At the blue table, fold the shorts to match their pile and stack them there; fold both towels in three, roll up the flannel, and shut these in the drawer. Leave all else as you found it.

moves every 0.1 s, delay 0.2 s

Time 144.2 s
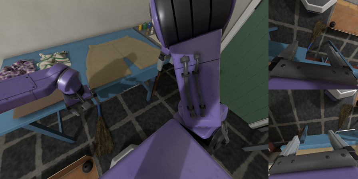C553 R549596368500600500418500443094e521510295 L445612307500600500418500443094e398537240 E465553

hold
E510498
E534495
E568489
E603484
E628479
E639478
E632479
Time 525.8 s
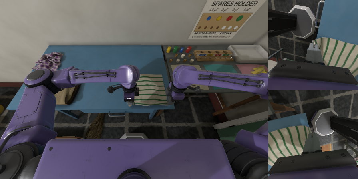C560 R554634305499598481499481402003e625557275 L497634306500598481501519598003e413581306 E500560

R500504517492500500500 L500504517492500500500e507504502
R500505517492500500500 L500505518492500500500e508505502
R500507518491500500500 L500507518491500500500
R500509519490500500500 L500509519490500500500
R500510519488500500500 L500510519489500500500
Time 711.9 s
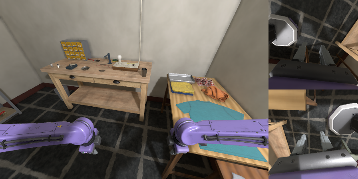C536 R551637311500599517500517401044e618546268 L451637311499599517501483599044e380555268 E500536

B568505579
L499500500 B571506584
B573506586
L499500500 B575506589
R498499500 B577507589
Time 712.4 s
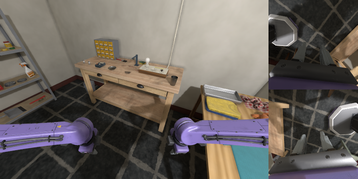C536 R551637311500599517500517401044e618546268 L451637311499599517501483599044e380555268 E500536

B578507592
B578507592
B577507591
B577507591
B576507589
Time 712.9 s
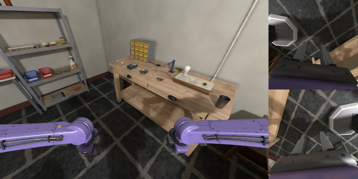C536 R551637311500599517500517401044e618546268 L451637311499599517501483599044e380555267 E500536

B575507586
B572506584
B569506581
B566506577
B563505574
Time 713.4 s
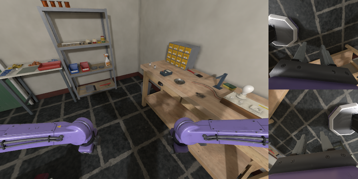C536 R551637311500599517500517401044e618546268 L451637310499599517501483599044e380555267 E500536

B559505567
R500500499 B554504562
B549504556
B544503548
B539502542
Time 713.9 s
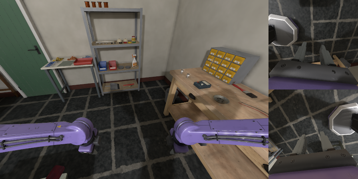C536 R551637310500599517500517401044e618546268 L451637310499599517501483599044e380555267 E500536

B533502534
B527502527
R501499499 L501499499 B521501520
R501499498 L501499499 B515501512
R502499498501500500500 B509501507
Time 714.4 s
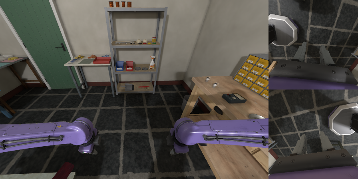C536 R551637310500599517500517401044e619546267 L451637310500599517501483599044e380555267 E500536

hold
hold
hold
hold
hold
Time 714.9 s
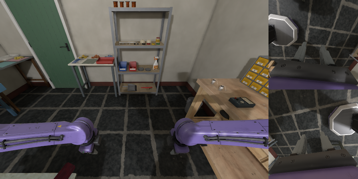C536 R551637310500598517500517402044e619546267 L451637311499599517501483599044e380555267 E500536

hold
hold
hold
B500500500
B504500500
